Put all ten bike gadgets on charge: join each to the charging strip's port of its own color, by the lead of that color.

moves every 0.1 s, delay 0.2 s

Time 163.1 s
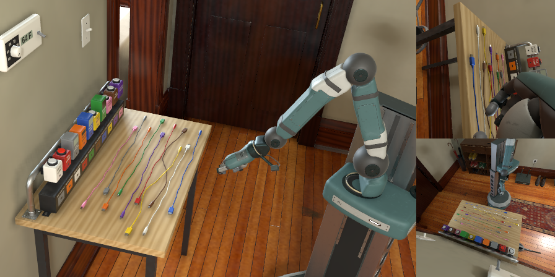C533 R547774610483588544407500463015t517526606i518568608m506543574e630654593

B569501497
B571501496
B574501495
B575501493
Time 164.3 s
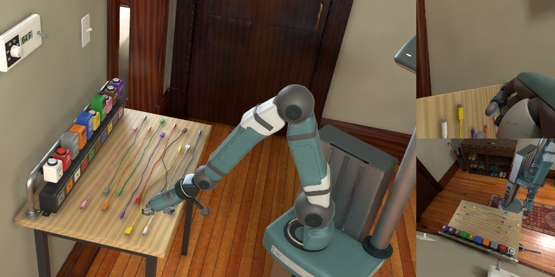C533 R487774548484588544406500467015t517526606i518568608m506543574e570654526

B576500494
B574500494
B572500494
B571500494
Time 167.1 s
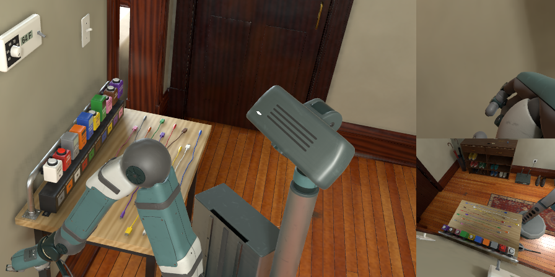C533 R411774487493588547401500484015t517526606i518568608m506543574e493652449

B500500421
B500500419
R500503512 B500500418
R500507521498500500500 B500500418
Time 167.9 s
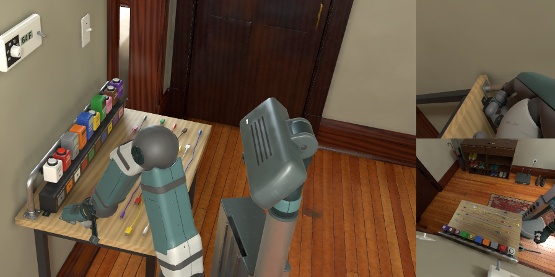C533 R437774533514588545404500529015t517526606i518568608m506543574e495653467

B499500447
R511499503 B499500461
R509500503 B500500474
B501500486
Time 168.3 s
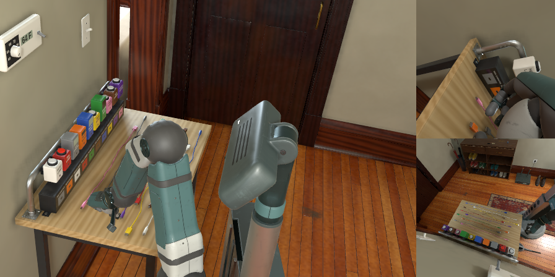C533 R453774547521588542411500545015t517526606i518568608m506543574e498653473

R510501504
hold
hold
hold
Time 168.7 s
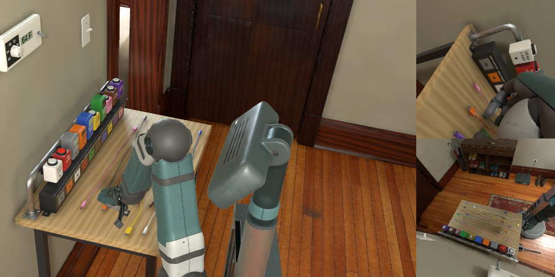C533 R458774550523588541413500549015t517526606i518568608m506543574e500653474

R509503511t500498500i500502500 B500500500
R507505519
R503509534500501501500
R500513547499502501500
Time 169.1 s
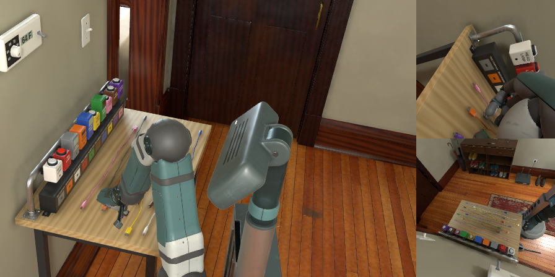C533 R457774551523588542413500549015t517525606i518568608m506543574e499653475

R498516558499503501500
R497518564500503501500
R496519565500502501500
R496518565500502501500
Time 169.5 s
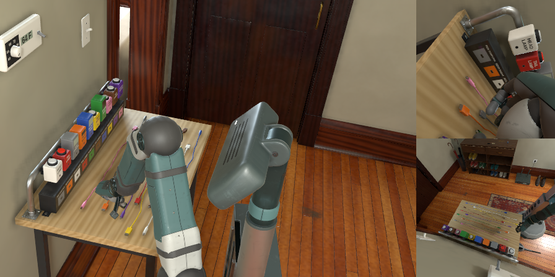C533 R453779567525588540415501552018t517524606i517570608m506543574e494660487

R497517561
R498515553501501501500
R501510539
R504506526
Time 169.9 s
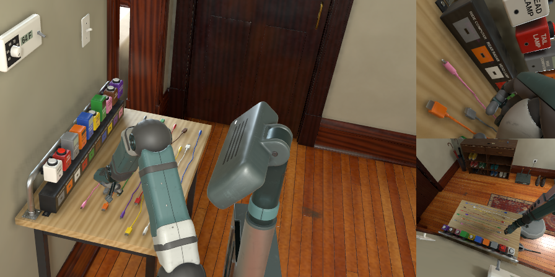C533 R447786592527588538417501555018t517524606i517570608m506543574e488673504

R507503513
hold
R509500503
hold
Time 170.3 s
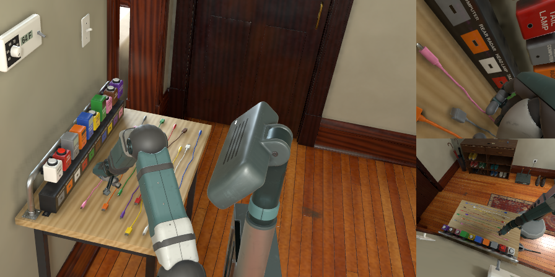C533 R444790602527588539417501556018t517524606i517570608m506543574e486680510

R509501504
R508504507
R506509510499500501500
R503517516
R501522519
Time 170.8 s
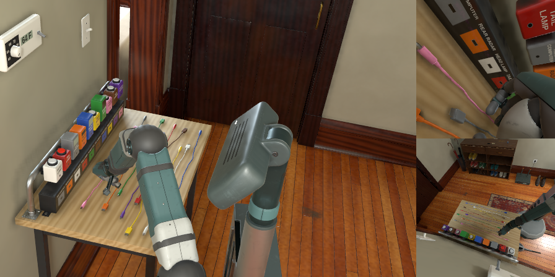C533 R444790603527588539417500556018t517524606i517570608m506543574e486681510

R503525516
R506524509
R508518505
R508513503
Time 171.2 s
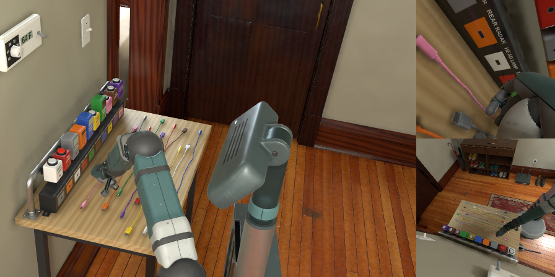C533 R441798608527589538418501557018t517524606i517570608m506543574e483689516

R508509502
R509507502
hold
hold
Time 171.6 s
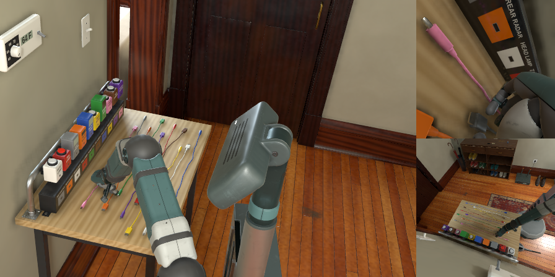C533 R441804609527588538418500557018t517524606i517570608m506543574e482693518

Rt500505500i500495500
hold
Ri500495500
Ri500496500
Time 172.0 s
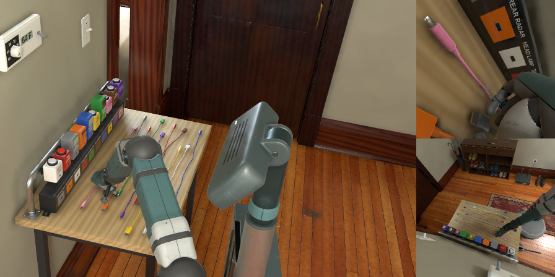C533 R441804609527588538418500557016t517525606i517569607m506543574e482694518

Rt500502500
Rt500502500
Rt500501500i500500501
Rt501505498i501493498m500500498
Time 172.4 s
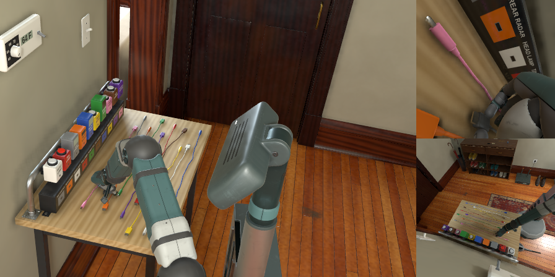C533 R441804609527588538418500557009t517529606i518563607m506543574e482694518

Rt502512495i503487494m500500497
Rt502514494i503486493m500500497
Rt501509497i501490496m500500497
Rt500508497i500492496m500500497
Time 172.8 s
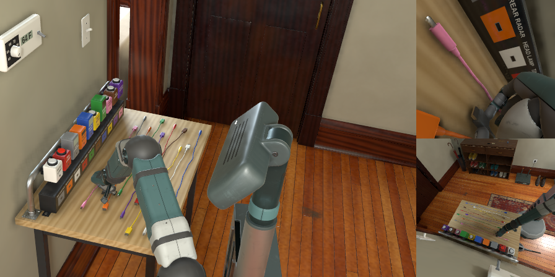C533 R441805609527588538418500557005t518532605i519561607m506543572e482694518

R508502503500500501500t500505498i500493497m500500497
R509501504499501502500t500504498i501494498m500500497
R509500503497503503500t500503499i501495499m500500497
R509501504493508506500t500502499i500496499m500500497
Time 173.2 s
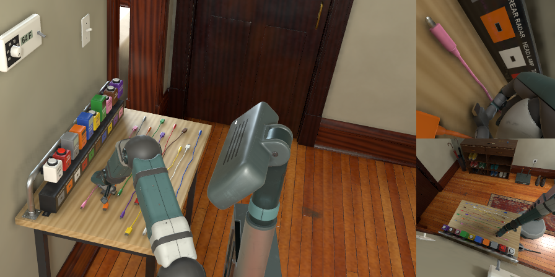C533 R441804609526588538418500557004t518533606i518560607m506543569e482694518

R509501504489513510500t500501500i500497499m500501499
R510501504487519513500m500501501
R510501503487522515500m500500503
R510502503488524517500t500501499i500498499m500500503
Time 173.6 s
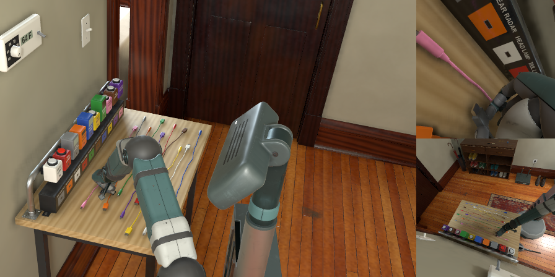C533 R441804608524593527425500566005t518533606i518560608m506544565e483694518

R509502503489525518500m500500503
R509502502491526518500m500500503
R510501502493526519500t500500499
R510501502495526520500t500499500m500500502
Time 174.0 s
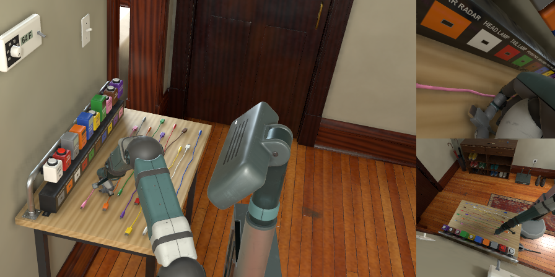C533 R441805608508600505452500587005t518532606i518561608m506544569e484695519

R510501502496525520500
R509502502498524521500
R509502502500524522500t500501500m500500501
R510502502502523523500
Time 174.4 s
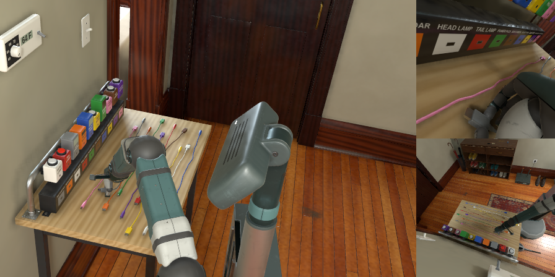C533 R440805607482598498487500599006t518531606i518561608m506544571e485695519

R510502502503521524500m500500501
R509502501505518523500
R509502502506514520500
R509502502505509514500
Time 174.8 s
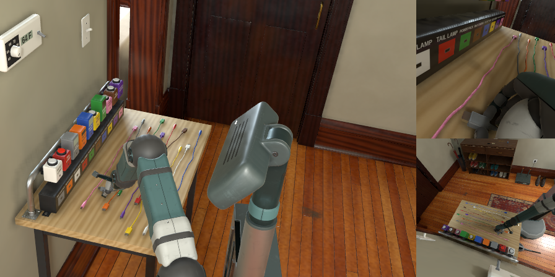C533 R439805607456590507517500599006t518531607i518561608m506543572e486694519

R509502502503505509500
R509502502501502505500
hold
hold
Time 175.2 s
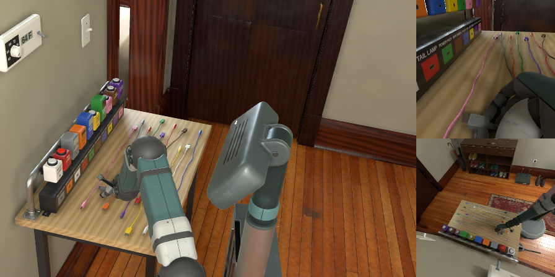C533 R439805608438575523535500594005t518532607i518561608m506543572e485696520

hold
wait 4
Rt500502499m500500501
Rt501505497i501495498m500500499
Rt501509496i502491497m500500497
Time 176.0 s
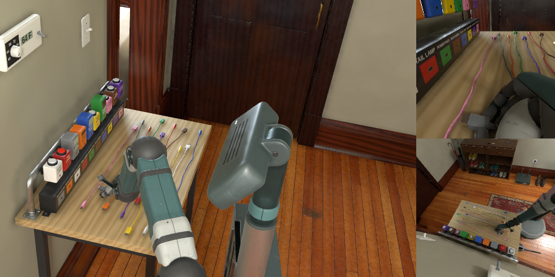C533 R439805608437574524536501593005t518532607i518560608m506543572e485696520

Rt501511495i502489495
R508500502m500500497
R508495501i502489494m500500497
R508489497500499501500m500500497
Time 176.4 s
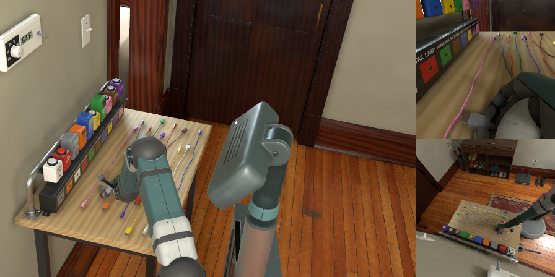C533 R439805608437574524536501593004t518532606i518560608m506543570e485696520

R507481486500499503500t500508497i501492496m500500497
R505477473500499504500t500505498i500494497m500500497
R504473465499499505500m500500497
R504472462499499506500t500506497i501493497m500501498
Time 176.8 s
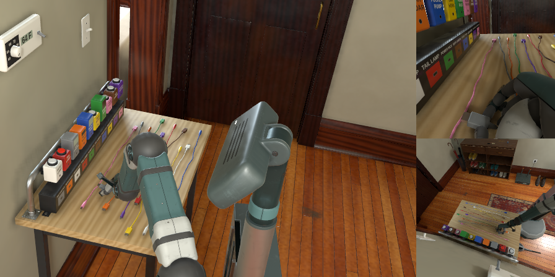C533 R438801605436573524536501593004t518532606i519560608m506544566e486691518

R502474460499499506500t500507496i501492496
R498480461499499507500t501508496i502491496m500501499
R491500472498499507500t501509496i502490495
R485520485498498507500t501511495i502489494
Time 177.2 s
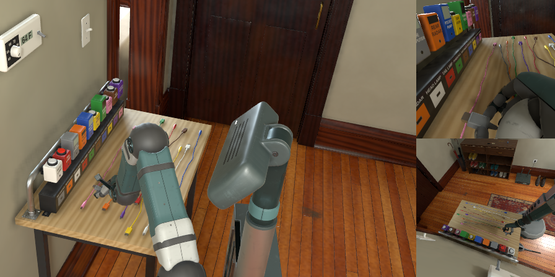C533 R437788586430568523536504593005t518532607i518560608m506544563e486678508

R480530497499497505500t501510496i502490495
R478526505499496504500t500506497i501493497
R479517508500496502500t500505497i501495497
R481511509500496501500t500506497i501493497
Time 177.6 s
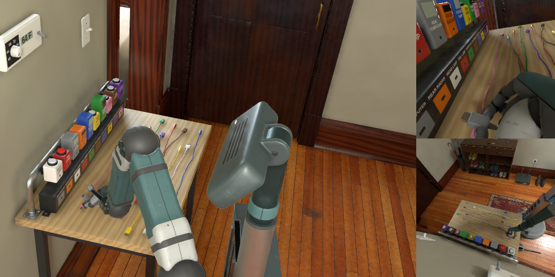C533 R427795579425563521533509594005t518532607i519560608m506545563e481680507

R485507509500496501500t500505497i501494497
R491505508
R499502506
Rt500505498
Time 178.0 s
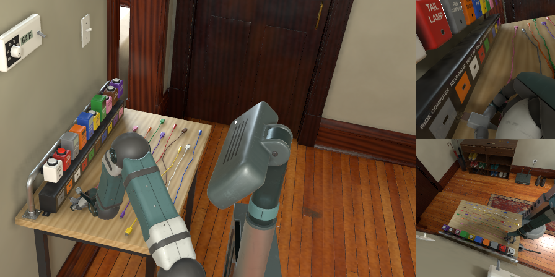C533 R417799581423562517529509595005t518532607i518560608m506545563e475687510

R508500503500499500500
hold
hold
R505501505500498498500
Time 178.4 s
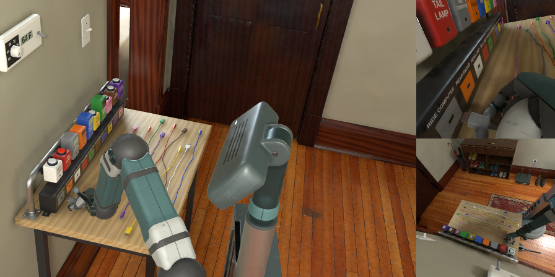C533 R415799581423562516528509596005t518532607i518560608m506545563e474688510

R503501505500496496500
R501501505499495494500
R500500506499494493500
R500500506
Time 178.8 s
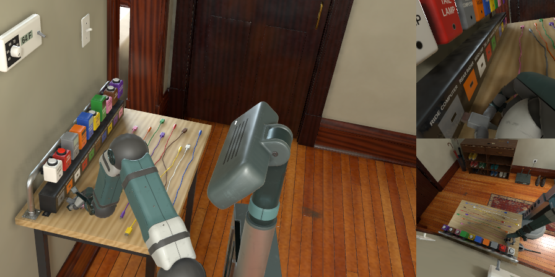C533 R414800581425565514525508596005t518532607i518560608m506545563e474688510

R501501506
R503500505500499501500
R504498504
R505495503t501506497
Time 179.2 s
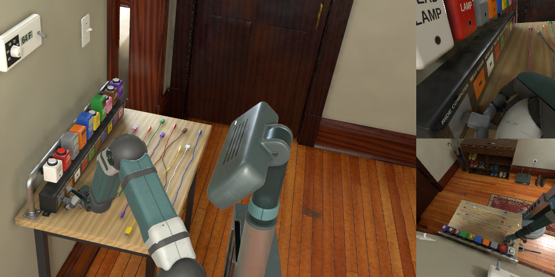C533 R411800582429569511522507597005t518532607i518560608m506545563e473688509

R506494503t501507497i501493497
R506494503i502492496
R505496503t502509496i502491495
Rt502510495i502490494
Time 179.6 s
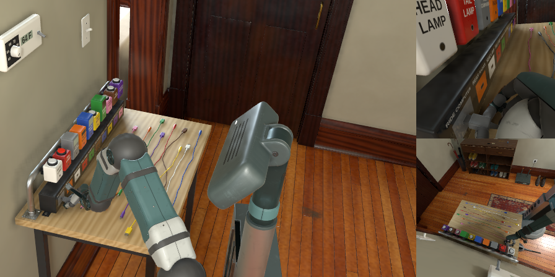C533 R411798582428569511522507597005t517533606i518560608m506545563e473687509

Rt501511495i502488494
hold
hold
Rt502517491i503482489m500500501
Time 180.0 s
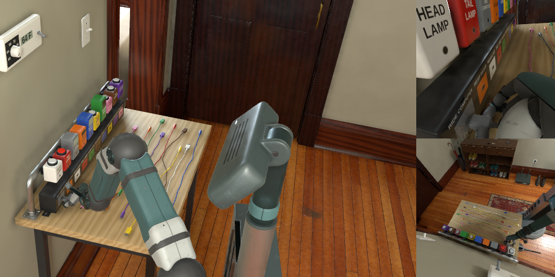C533 R410797582428569511521507597005t518533606i518560609m506545562e474687508

Rt503524485i505477483
R506499504501500502500i505476483
R505499503502500504500
R504500503502500505500t504524484i506476482
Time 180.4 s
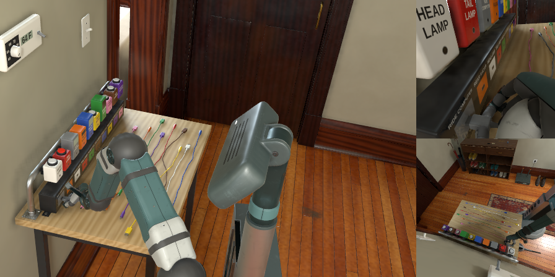C533 R410797582428569511521507597004t517533606i518560609m506545563e474687508

R501500503502500504500m500500499
R499499504501500504500
R498499505500500503500
R499499505
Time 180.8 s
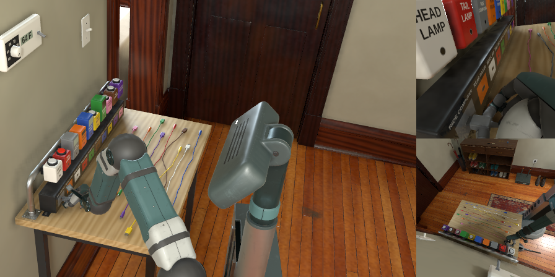C533 R410797582425565513523506597004t517534606i518561609m506545563e473688509

hold
R503499504500499501500
hold
hold
R506499503
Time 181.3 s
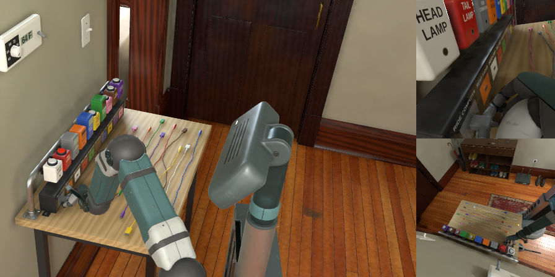C533 R409797582424563513523507597004t516534606i518561609m506545562e472688509

R508499502500500501500
R508499502
R508499502
hold
R508499502
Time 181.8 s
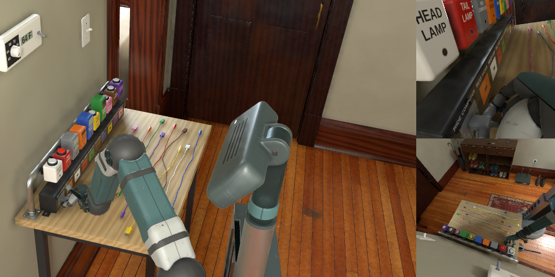C533 R409797582424563514524507597004t517534606i518561609m506545562e473688509

Rt504524484
Rt503517489i504482487m500499503
Rt501504497i501496495m500498507
Rt500493500i499507499m500500508
Rt500491500i499509499m500501508
Rt500490501i499508500m500501509
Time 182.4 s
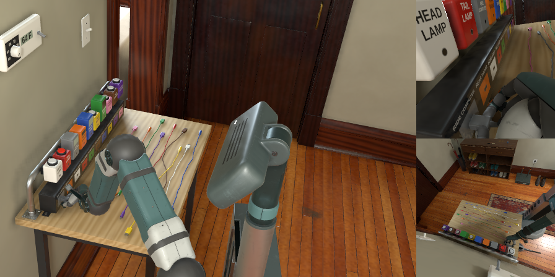C533 R409797582424563514524507597004t517533606i518561608m507543566e473688509

R506501503t500496500i500503500m499500507
Rm499500505
Rt500501500i500499500
hold
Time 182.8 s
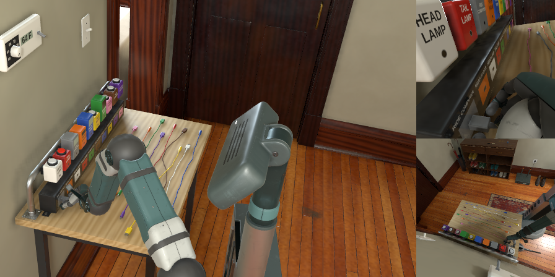C533 R409797581424563514524507597017t517524606i517569608m506543575e473688509

Rm500501502
hold
R507501504
R511497503m500501501
R517492502500500500500
R529485500501500498500
R539479498503499494500m500500499
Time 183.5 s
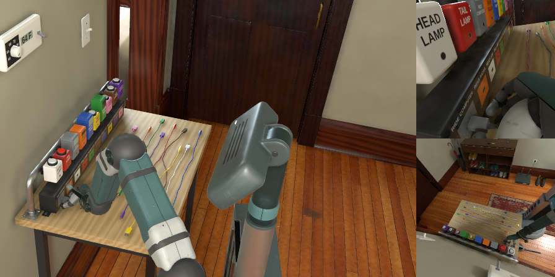C533 R410796581424563514524507597016t517525607i517569608m506544576e473687508

R544481497507494486500m500500498
R545487497510488478500
R545491498511485473500
R544492498510484472500
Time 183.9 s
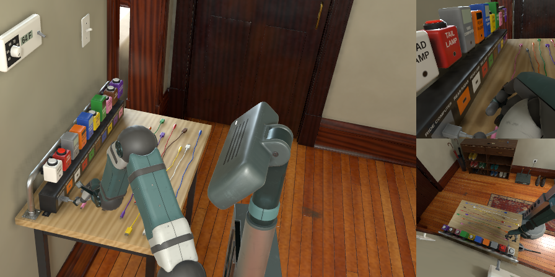C533 R423789579433572516520496598016t517525607i517569608m506544575e480678505

R539494499510483473500
R535496500509482473500
R529498502509481474500
R525500502509480474500
